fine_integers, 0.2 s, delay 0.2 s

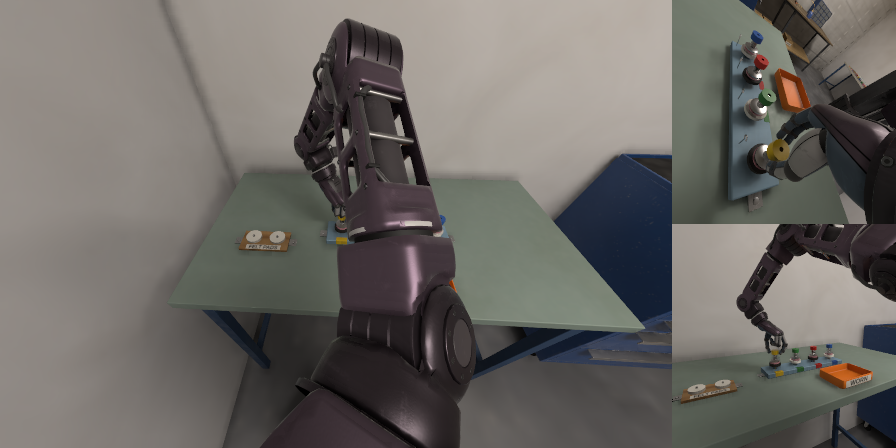R 292 -479 938, 0 0 -100, -97 23 0, 32, tips 13 17 105, 20 61 105, 5 62 105, -8 34 55, -18 33 50. Base. Head -61 46. Camera 90 -74 1369, 33 -61 -72, -88 -48 0
29218,-47906,93772,-19452,24626,15,3190,1273,1693,10458,1979,6132,10528,517,6154,10521,-820,3365,5535,-1760,3320,4959,0,0,0,-10674,8031

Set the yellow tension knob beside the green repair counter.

29189,-47881,93787,-19472,24608,12,2054,1284,1944,10473,1979,5632,10528,515,5202,10526,-822,3365,5469,-1747,3324,4914,-6,-2,-4,-10673,8031
